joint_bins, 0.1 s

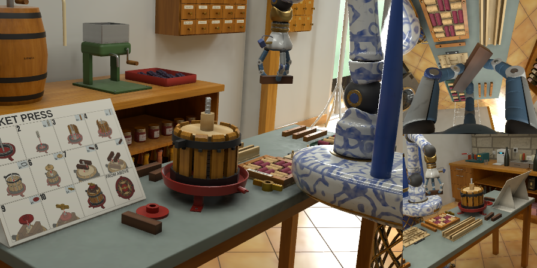R joints 10 4 -10 107 0 68 19, 415 -127 300, 1 -1 -100, 78 -62 2, 45, tips 0 -19 146, 31 18 146, -31 18 146. Torso joints 520. Base. Camera -482 1504 572, 57 -78 -25, -80 -60 4

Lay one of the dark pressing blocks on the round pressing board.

121 120 135 131 127 134 134 54 128 128 128 128 128 128 128 128 128 128 128 128 128
